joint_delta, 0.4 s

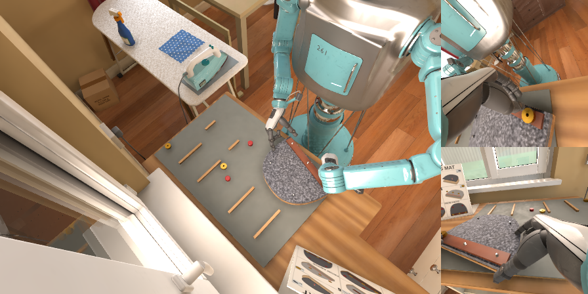R joints -2 13 -38 118 -5 -48 73, 384 16 54, 14 72 -68, 98 -22 -2, 67, tips 15 -12 123, 15 97 126, 6 44 75. L joints 78 46 -94 89 113 -80 -108, 389 217 72, 0 0 -100, 82 57 0, 12, tips 16 -33 126, 24 -59 125, 6 -59 125. Torso joints 302. Base. Camera 849 310 1043, -24 -41 -88, -72 69 -12

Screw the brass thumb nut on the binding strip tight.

R503498501493507487502498t500500500i496496500m500500501 L495500498487500500492506t502507500i500499501m500499500 B500500500
